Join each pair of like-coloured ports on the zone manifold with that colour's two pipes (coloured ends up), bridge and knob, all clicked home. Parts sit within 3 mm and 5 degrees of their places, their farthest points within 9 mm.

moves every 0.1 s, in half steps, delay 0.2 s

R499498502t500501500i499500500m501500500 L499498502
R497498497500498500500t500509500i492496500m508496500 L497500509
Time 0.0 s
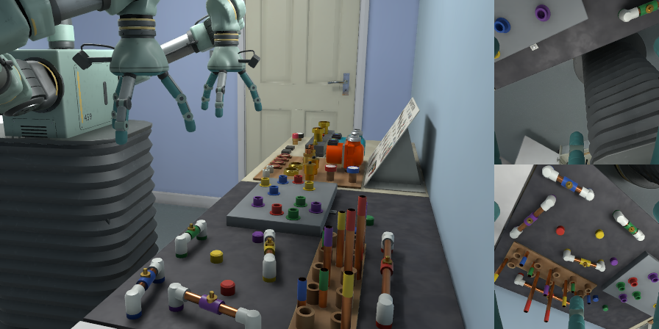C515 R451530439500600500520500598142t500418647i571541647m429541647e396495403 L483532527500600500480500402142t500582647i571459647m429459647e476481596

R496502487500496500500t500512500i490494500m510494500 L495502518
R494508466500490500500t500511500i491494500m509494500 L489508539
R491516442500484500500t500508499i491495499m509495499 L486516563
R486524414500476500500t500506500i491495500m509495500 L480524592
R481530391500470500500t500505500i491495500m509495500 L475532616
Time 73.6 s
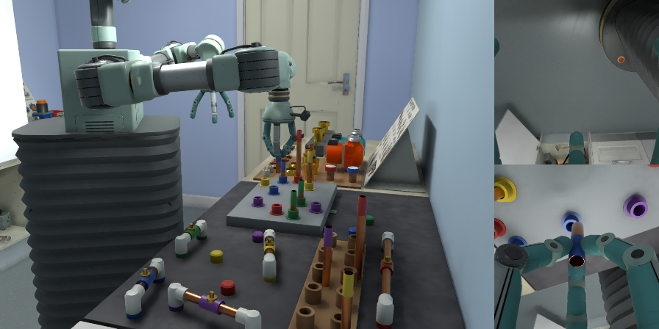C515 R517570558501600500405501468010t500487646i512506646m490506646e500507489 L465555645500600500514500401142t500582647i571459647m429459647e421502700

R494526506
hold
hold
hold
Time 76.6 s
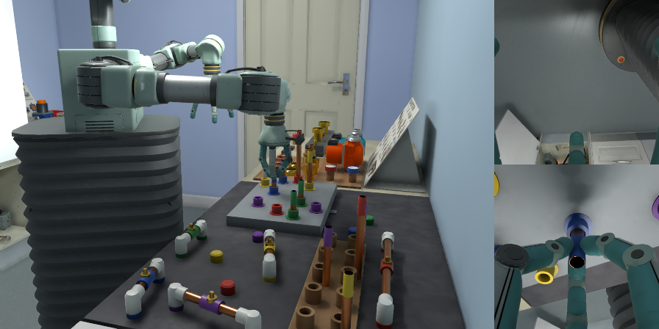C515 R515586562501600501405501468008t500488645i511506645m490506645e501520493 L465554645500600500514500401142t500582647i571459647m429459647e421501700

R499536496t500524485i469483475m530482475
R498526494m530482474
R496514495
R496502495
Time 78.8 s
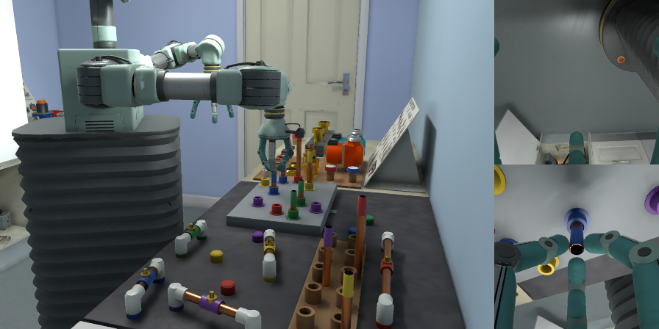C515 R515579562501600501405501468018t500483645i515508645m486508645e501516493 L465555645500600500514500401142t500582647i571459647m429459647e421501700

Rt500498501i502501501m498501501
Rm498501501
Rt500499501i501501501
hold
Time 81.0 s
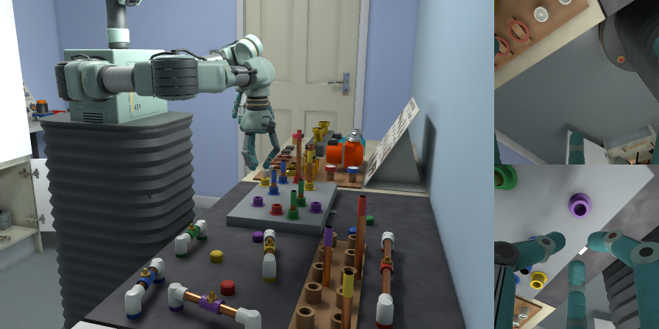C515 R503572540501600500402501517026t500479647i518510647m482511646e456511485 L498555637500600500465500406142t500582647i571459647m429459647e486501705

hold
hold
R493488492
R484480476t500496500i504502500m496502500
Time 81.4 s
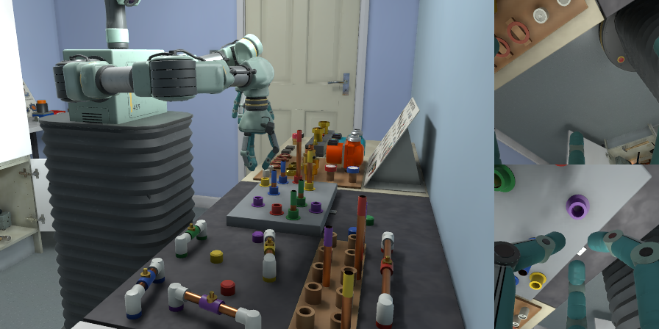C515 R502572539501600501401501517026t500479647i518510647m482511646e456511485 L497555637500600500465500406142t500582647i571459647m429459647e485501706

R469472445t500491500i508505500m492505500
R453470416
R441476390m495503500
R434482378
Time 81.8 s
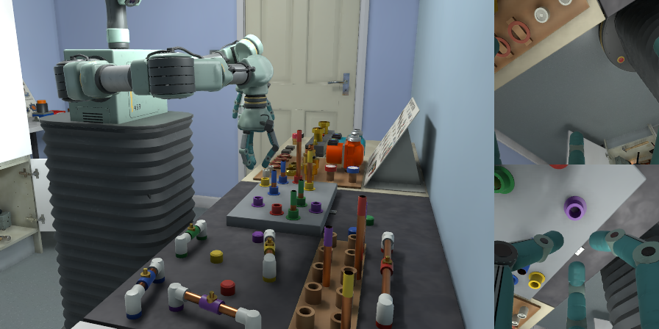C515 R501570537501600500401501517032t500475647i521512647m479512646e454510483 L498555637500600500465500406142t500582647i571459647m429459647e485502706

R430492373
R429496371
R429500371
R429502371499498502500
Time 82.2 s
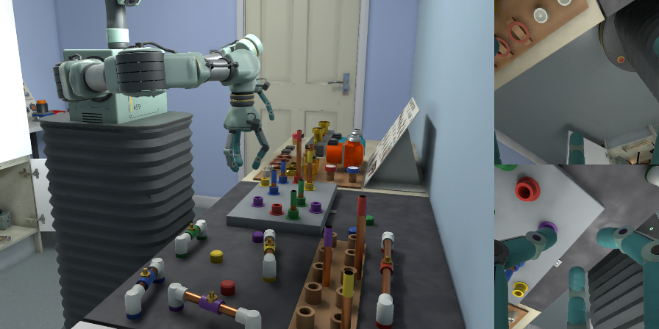C515 R492567520501600501402501517044t500470647i526515647m474515647e441507470 L497555637500600500465500406142t500582647i571459647m429459647e485502706

R429506371
R429508371
R429510371
R429512371
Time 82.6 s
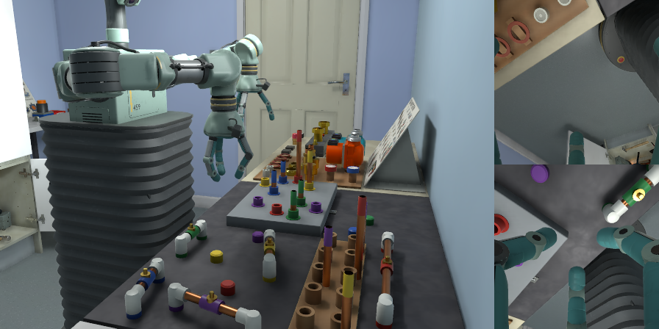C515 R481568500501600500401501517044t500470647i526515647m474515647e423507459 L497555637500600500465500406142t500582647i571459647m429459647e485502706

R429516371
R429518371
R430522373
R430526375
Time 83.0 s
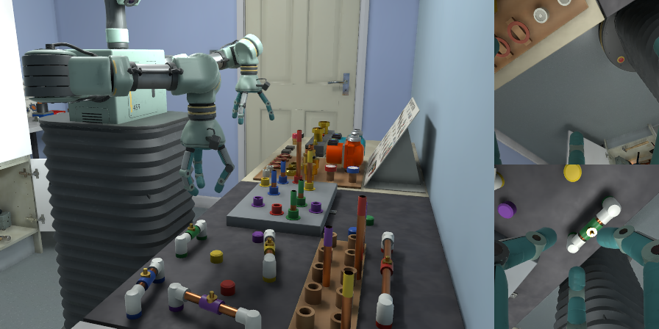C515 R471570479501600500401500516044t500470647i526515647m474515647e405509452 L497555637500600500465500406142t500582647i571459647m429459647e485502706

R431530377
R433536376
R434544380498498501500
R436552386
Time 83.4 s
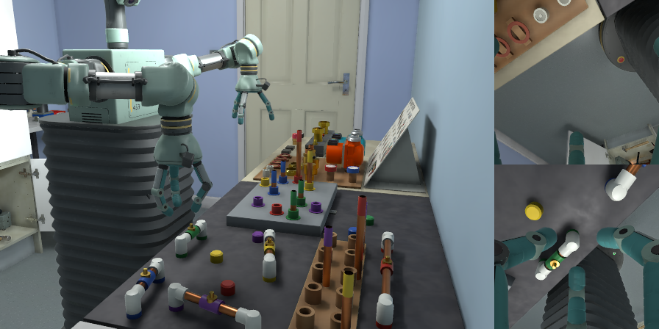C515 R460574460501600500401500516044t500470647i526515647m474515647e390511449 L497555637500600500465500406142t500582647i571459647m429459647e485502706

R446560404
R456562424
R472554450
R483542472
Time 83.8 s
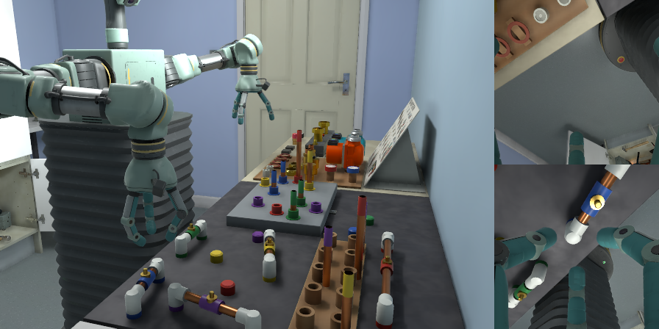C515 R450582441500600500401500516044t500470647i526515647m474515647e380515449 L497555637500600500465500406142t500582647i571459647m429459647e485502706

R493524490
hold
R498502501
hold
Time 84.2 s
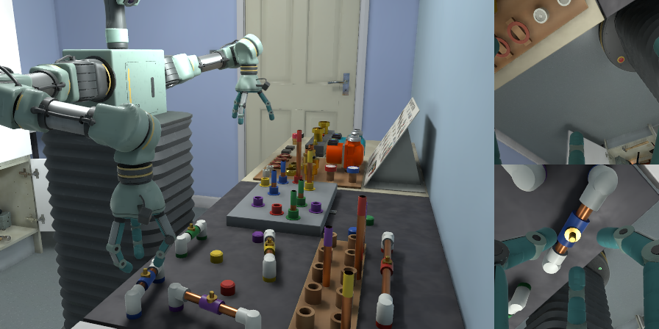C515 R447590435500600500401500515044t500470647i526515647m474515647e379517449 L497555637500600500465500406142t500582647i571459647m429459647e485502706

R499498502
hold
R499504502
R498518501
R498530501
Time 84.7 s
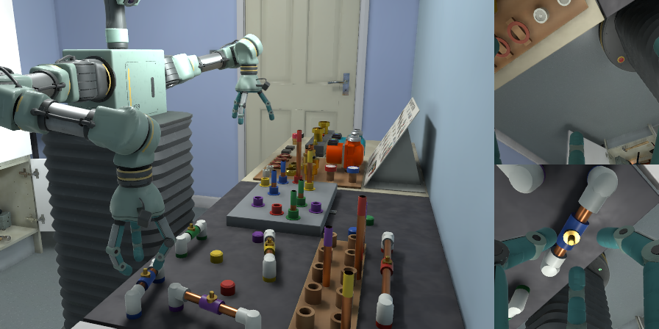C515 R447591434500600500401500515044t500470647i526515647m474515647e379517449 L497555637500600500465500406142t500582647i571459647m429459647e485502706

R498538501
R499536502t500506500i496497500m504497500
R499528502
R499516502t500506500i496497500m504497500
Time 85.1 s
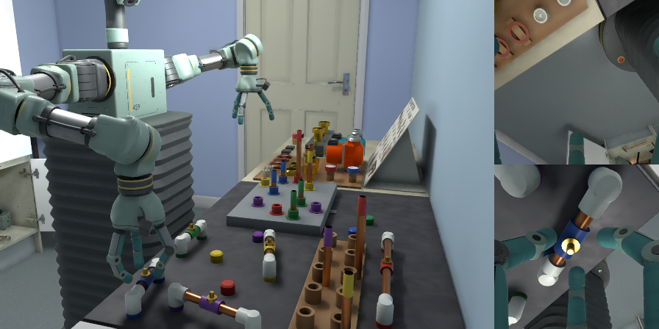C515 R447596434500600500401500515044t500470647i526515647m474515647e380518449 L497555637500600500465500406142t500582647i571459647m429459647e485502706

Rt500506500i495498500m504498500
Rt500501500i495498500m504498500
Rt500501500i499499500m501500500
Rt500510495i488492494m512492494
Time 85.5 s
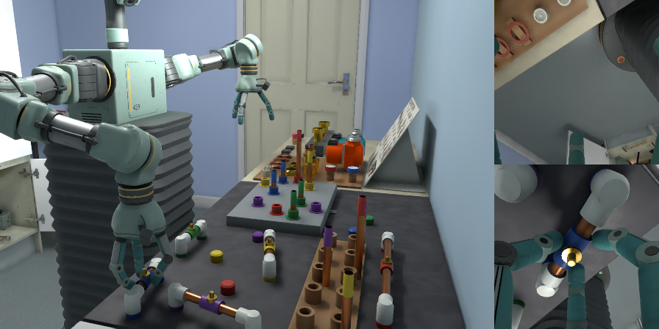C515 R447598434500600500401500515032t500477647i521513647m479512647e380519449 L497555637500600500465500406142t500582647i571459647m429459647e485502706

Rt500521490i477486486m523486486 L498498501
Rt500526485i470482479m530482479
Rt500525486i476484482m525483481
Rt500526487i482484486m519484486
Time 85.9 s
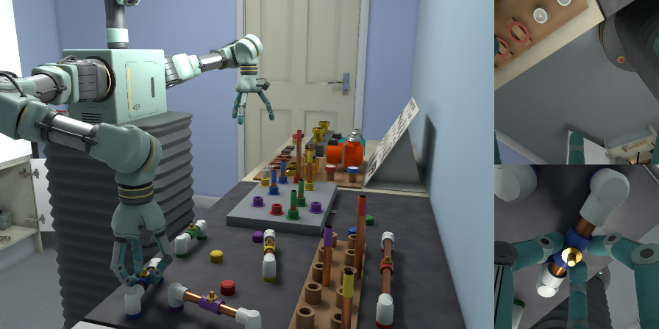C515 R447599434500600500401500515020t500479646i512510643m488511643e380519449 L497555637500600500465500406142t500582647i571459647m429459647e485502706

Rt500525487i485484487m515484487
hold
hold
hold
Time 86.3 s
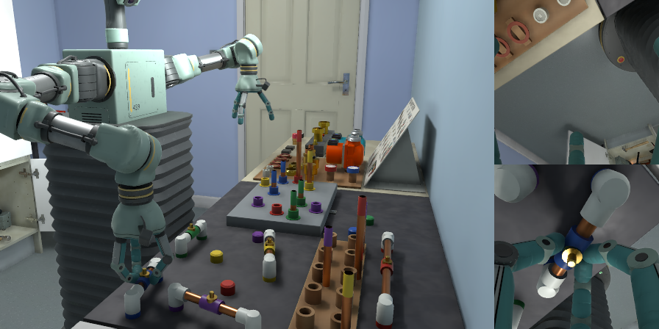C515 R447599434500600500401500515015t500480646i506511641m494511641e380519449 L497555637500600500465500406142t500582647i571459647m429459647e485502706

hold
hold
R501496504
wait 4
R500482506
R504464513
R515438535500502500500
R527420561
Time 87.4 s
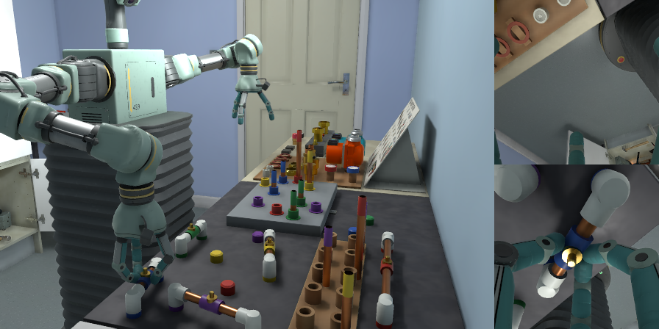C515 R447599435500600500401500515015t500480646i506511641m494511641e381519449 L497555637500600500465500406142t500582647i571459647m429459647e485502706

R542414590500504500500e529470499 Le502500499
R552416610
R560428622500504500500
R562438628500504500500
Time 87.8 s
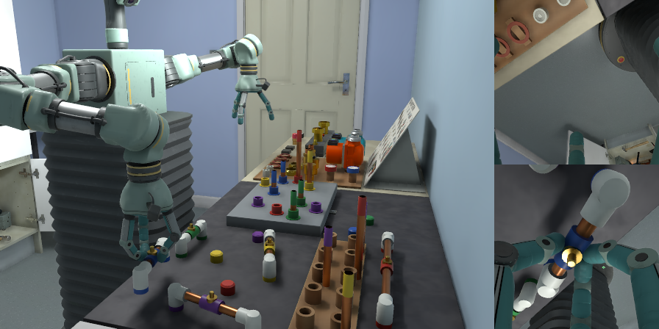C515 R450589442500600500401500516015t500480646i506511641m494511641e381517449 L497554636500600500465500406142t500582647i571459647m429459647e485501706

R563448631
R564454633500504500500
R564458635
R565464637502504499500
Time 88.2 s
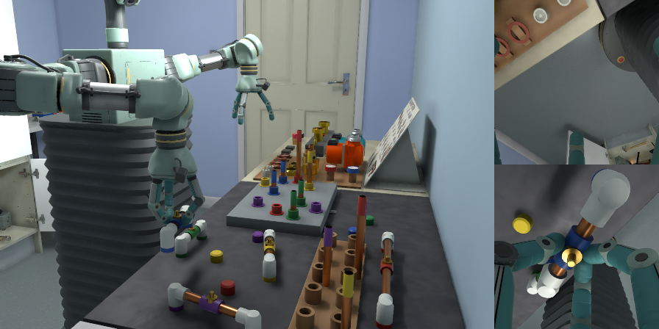C515 R459580458500600500402500518015t500480646i506511641m494511641e391513449 L497555637500600500465500406142t500582647i571459647m429459647e485501706

R565468637501504498500e614480530
R565472637501504498500e618482537
R565474637499504498500
R567474638499504498500
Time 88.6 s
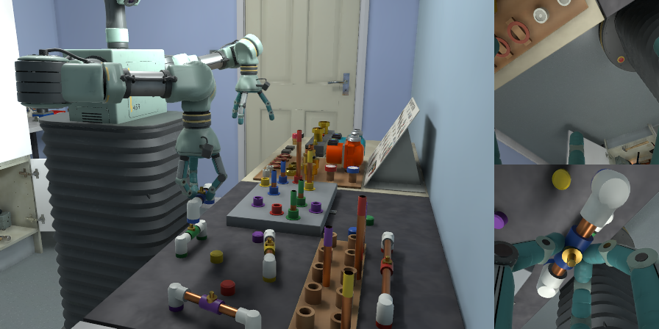C515 R471573482500600500402500521014t500480646i506511641m494511641e406510452 L497555637500600500465500406142t500582647i571459647m429459647e485501706

R567478638499504498500
R567482638502504499500
R565484639502506499500
R565486637
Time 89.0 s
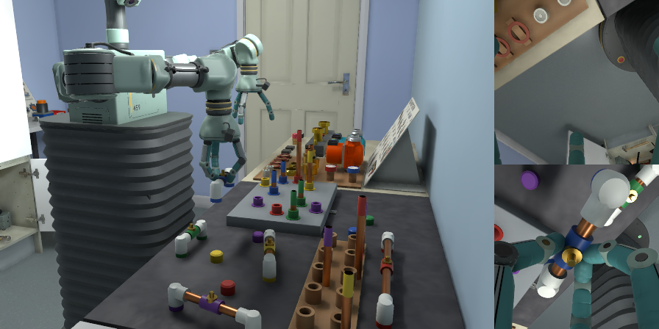C515 R481570503501600499403501522014t500480646i506511641m494511641e425508460 L497555637500600500465500406142t500582647i571459647m429459647e485502706

R565488639499504498500
R565490637499504498500
R567490638499504498500
R567492636501504498500
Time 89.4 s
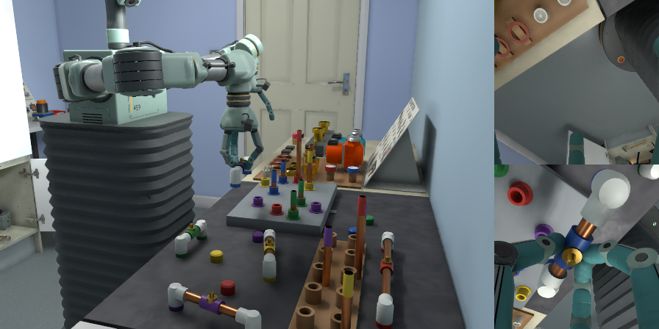C515 R492568524501600499403501525014t500480646i506511641m494511641e444507473 L497555637500600500465500406142t500582647i571459647m429459647e485502706

R567494636501504498500
R565498637501504498500
R564500635499504498500
R562502634499504498500
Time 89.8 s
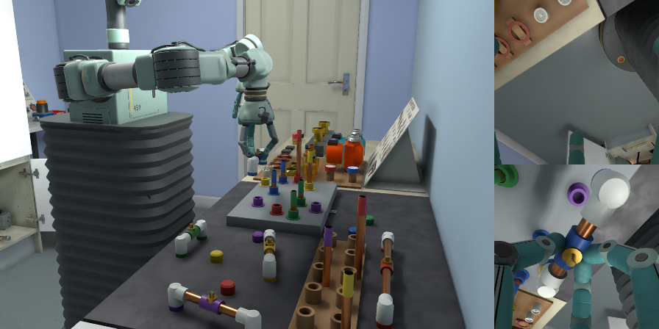C515 R503567546502600499404502527014t500480646i506511641m494511641e459507490 L497555637500600500465500406142t500582647i571459647m429459647e485502706

R558506620499504498500
R549508604
R536510577
R522510552501502498500
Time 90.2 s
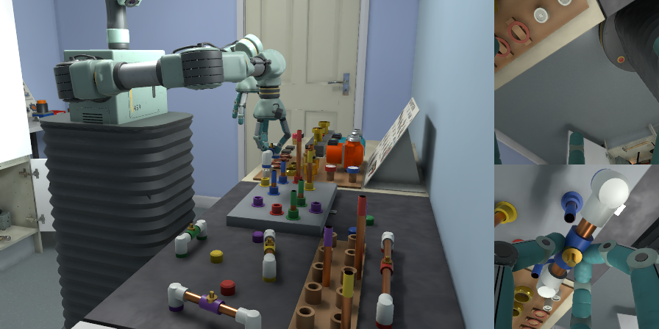C515 R513568567502600499404502529014t500480646i506511641m494511641e470507511 L497555637500600500465500406142t500582647i571459647m429459647e485502706

R510508526
hold
hold
hold
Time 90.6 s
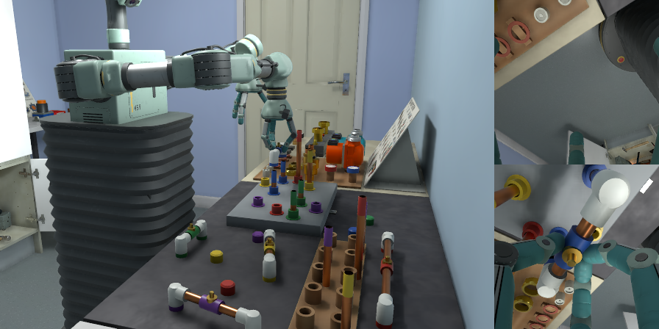C515 R519570577502600499405502530014t500480646i506511641m494511641e473509523 L497555637500600500465500406142t500582647i571459647m429459647e486502705

hold
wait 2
R497496497
R496496495
hold
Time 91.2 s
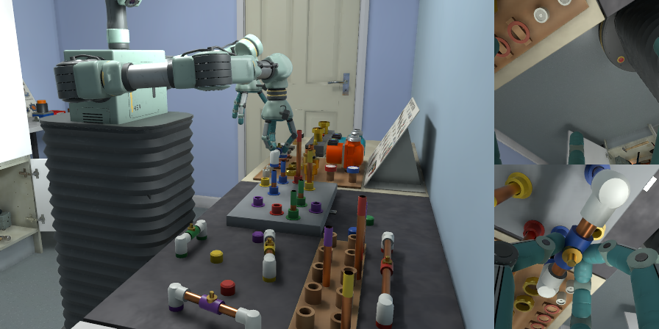C515 R519570578503600499405503531014t500480646i506511641m494511641e473509523 L497555637500600500465500406142t500582647i571459647m429459647e486502706

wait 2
R496496499
hold
R496500499
R497508497500502500500
R499514496
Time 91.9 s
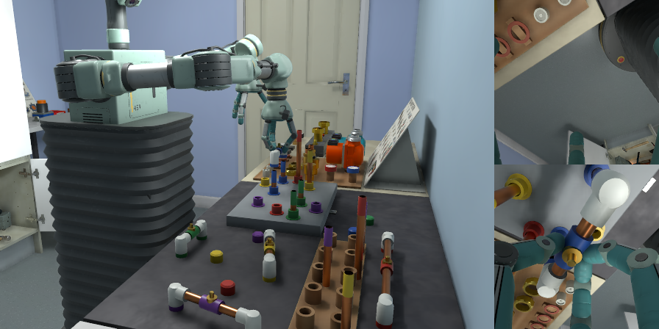C515 R519570577503600499405503531014t500480646i506511641m494511641e473509523 L497555637500600500465500406142t500582647i571459647m429459647e486502706

R499518496
R498518499
R496522499
R496522499
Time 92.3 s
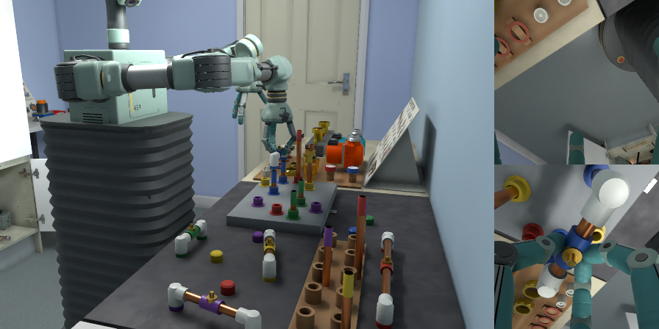C515 R519572577503600499405503531014t500480646i506511641m494511641e473510522 L497555637500600500465500406142t500582647i571459647m429459647e486502706

hold
R498506499
hold
hold
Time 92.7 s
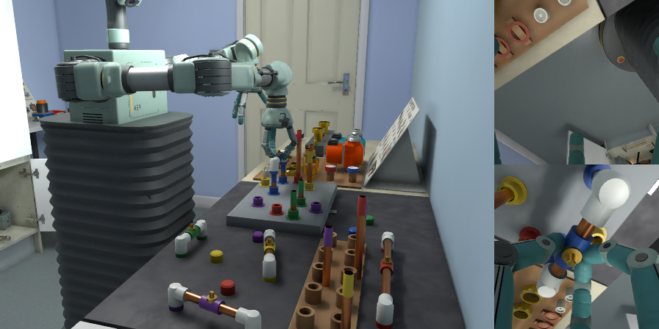C515 R519576577502600499405503531014t500480646i506511641m494511641e473513522 L497555637500600500465500406142t500582647i571459647m429459647e486502706

hold
R498506499t500529484i480481482m520481482
R498516499t500530482i479480480m521480480
R498526499
R496528499
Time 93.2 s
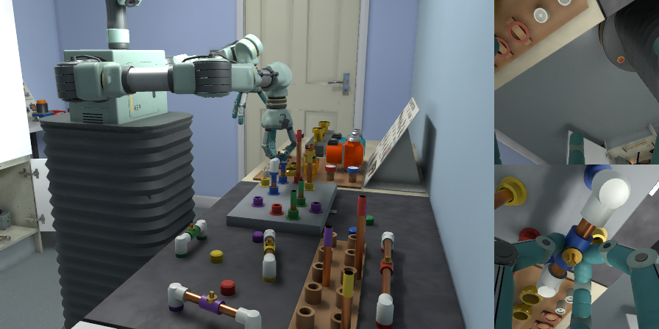C515 R519577577503600499405503531014t500480646i506511641m494511641e473513522 L497555637500600500465500406142t500582647i571459647m429459647e486502706

R496528499
R495534497
R498536499499500502500
R498532499
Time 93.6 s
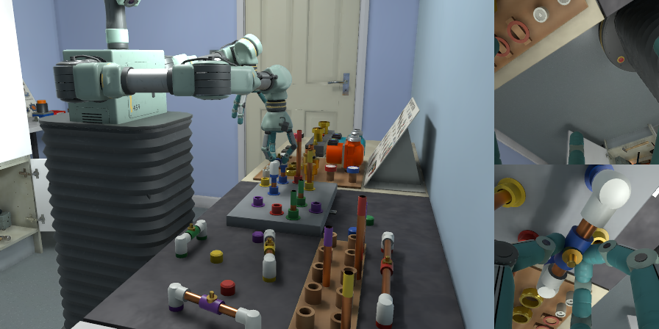C515 R519579577504600499405504532014t500480645i506511641m495511641e473515522 L497554637500600500465500406142t500582647i571459647m429459647e486502706

R496522499
R496510499
R496498499
R496490499t500529483e501502502
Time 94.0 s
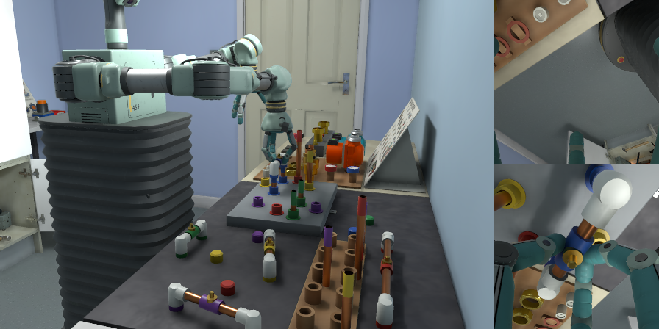C515 R519579577504600499405504532014t500480645i506511641m495512640e473515523 L497555637500600500465500406142t500582647i571459647m429459647e486502705

R496488499
hold
hold
hold
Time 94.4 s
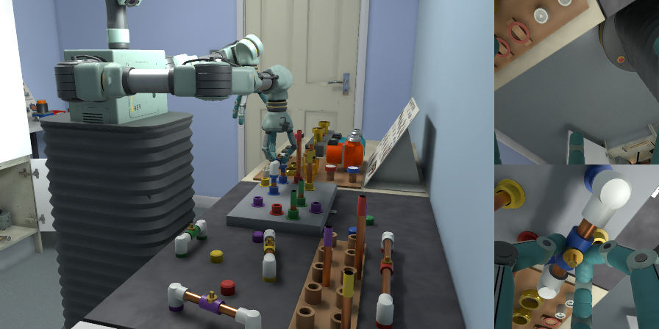C515 R519578577502600498405503532014t500481645i506512641m495512641e473515523 L498555637500600500465500406142t500582647i571459647m429459647e486502705

R496492499i479481480m520481481
Rt500521489i486485488m513486488
Rt500504498i503495500m497495500
R496490499t500492501i517503504m483503505
R496478499t500491501i518504505m481504505
R494462494t500494501m483503505
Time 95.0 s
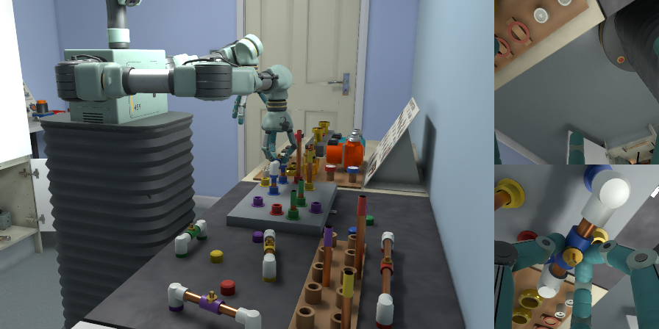C515 R519578577502600499405503532016t500479646i507511642m494511642e473515523 L497555637500600500465500406142t500582647i571459647m429459647e485501706

R481446472t500495501i512503502m488503502
R464436444i505501501m495501501
R442446413501502502500
R427466391
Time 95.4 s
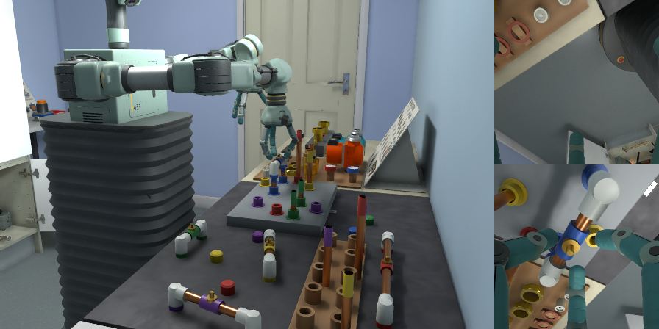C515 R518573576502600498405503531042t500471647i525515647m475515647e473512522 L497555637500600500465500406142t500582647i571459647m429459647e486501706

R417484377
R415496373501502502500
R415500371
R415504373501502502500
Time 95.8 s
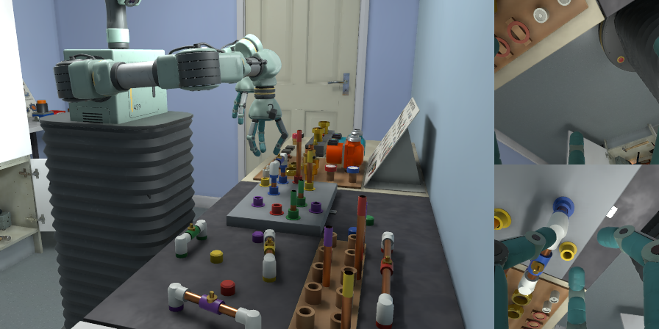C515 R507567559502600499405502532045t500470647i526515647m474515647e467507505 L497555637500600500465500406142t500582647i571459647m429459647e486501705

R413508372501502502500
R413510372
R413514372501502502500
R415518373501502502500
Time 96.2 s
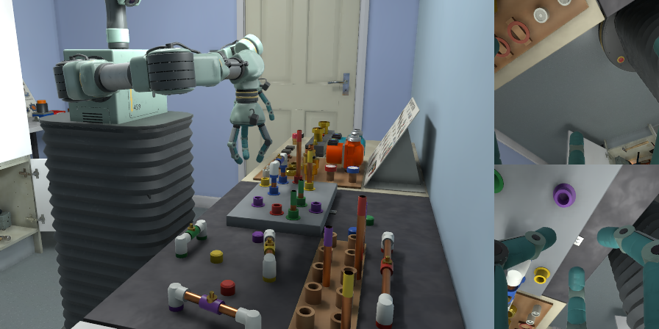C515 R495568540502600499406502533045t500470647i526515647m474515647e455508484 L497555637500600500465500406142t500582647i571459647m429459647e485502706

R416522375
R418528374501502502500
R418532376
R418538376501502502500
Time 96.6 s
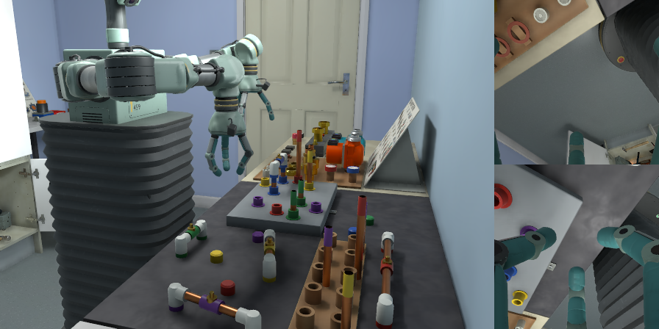C515 R482571520501600500406501534045t500470647i526515647m474515647e438509468 L497555637500600500465500406142t500582647i571459647m429459647e485502706

R420548380
R424556387
R433566405499502502500
R448566426
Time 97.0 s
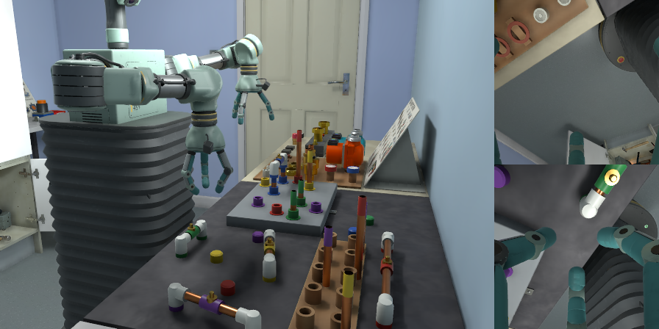C515 R469578501501600500406500535045t500470647i526515647m474515647e418513456 L497555637500600500465500406142t500582647i571459647m429459647e485502706

R466560452
R481546472
hold
R495512497
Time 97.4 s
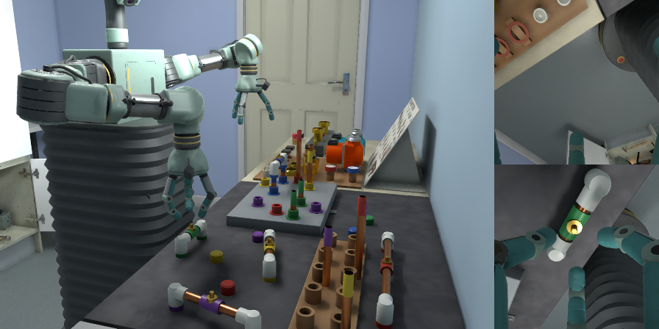C515 R462588489500600500407500536045t500470647i526515647m474515647e404517451 L497555637500600500465500406142t500582647i571459647m429459647e485502706

hold
hold
hold
hold
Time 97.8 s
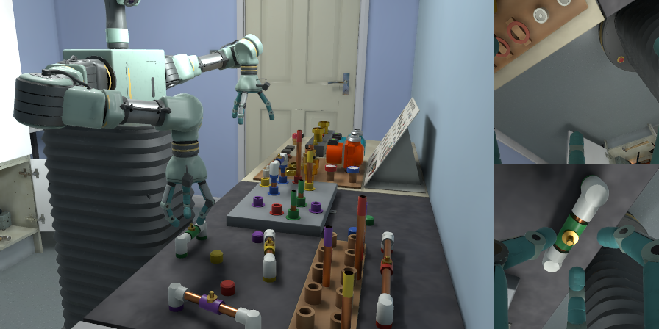C515 R461591488500600500407500536045t500470647i526515647m474515647e403519451 L497555637500600500465500406142t500582647i571459647m429459647e485502706

hold
hold
R501498502
hold
R501498502
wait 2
R498510501
R500524500501500498500
R500538500
